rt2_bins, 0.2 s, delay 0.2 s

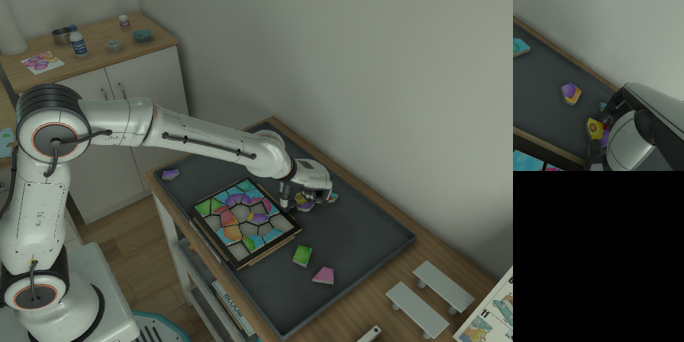R 701 -88 11, 0 0 -100, 100 -7 0, 21, tips 24 37 154, 24 97 156, 9 61 97, -14 57 87, -30 57 78. Base. Camera 194 -623 807, 41 61 -68, 82 -58 -3

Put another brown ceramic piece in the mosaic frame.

0 129 128 132 128 128 128 244 128 128 128 128 128 128 128 128 126 127 129 126 128 129 126 128 128 128
